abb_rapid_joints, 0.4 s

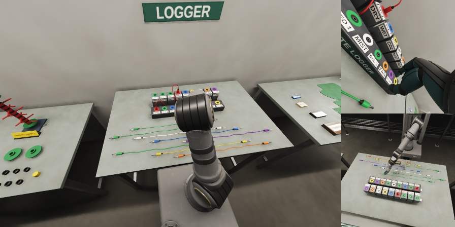R joints -34 28 -54 119 18 -3 -21, 515 -177 976, 4 -46 -89, 97 -18 14, 13, tips 12 21 104, 13 58 105, 6 36 62. Torso joints 579. Base. Camera 15 147 1546, 63 -10 -77, -16 -99 0
MoveAbsJ [-34.3,28.4,-54.0,118.8,17.7,-3.3,-21.4], vmax, fine, tool0;
g_MoveTo 13.5;
Set_thumb [12.4,21.0,104.4];
Set_index [12.7,57.8,105.1];
Set_middle [5.5,36.3,62.1];
Set_torso [578.7];
Set_base [0.0,0.0,0.0];

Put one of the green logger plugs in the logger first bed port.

MoveAbsJ [-35.3,38.7,-54.6,125.1,12.9,-15.9,-26.8], vmax, fine, tool0;
Set_thumb [12.9,20.7,104.1];
Set_index [12.3,58.0,105.0];
Set_middle [4.7,36.7,62.0];
Set_base [0.0,-0.1,0.0];
